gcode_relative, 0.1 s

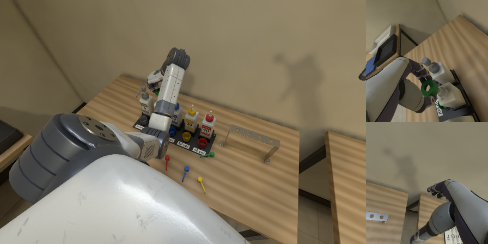R 625 -26 573, 0 0 -100, 100 0 0, 96, tips 15 -12 123, 21 106 124, 4 106 125, -13 107 122, -28 104 102. L 458 556 248, -1 3 -100, 42 -91 -3, 30, tips 15 -24 124, 24 -69 125, 6 -70 125, -10 -43 56, -22 -42 51. Base. Head 44 52. Camera 104 52 774, 44 43 -79, 69 -72 0

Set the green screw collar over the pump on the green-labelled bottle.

T2 G91 G1 X0.8 Y1.9 Z-5.9 A-0.4 B-0.3 C0.0 S15.0
